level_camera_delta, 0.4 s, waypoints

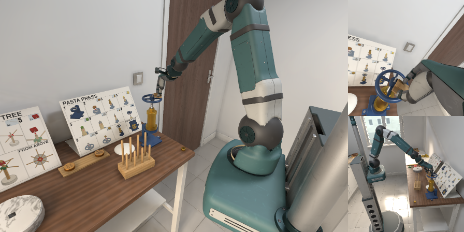R -57 346 938, -26 96 1, -23 -8 97, 13, tips 15 27 124, 16 66 125, 7 45 62. Base. Camera 1528, 4 45 89, 100 -8 0

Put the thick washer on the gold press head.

R530490496499502496487t500504499i501495499m500500500 B500500500
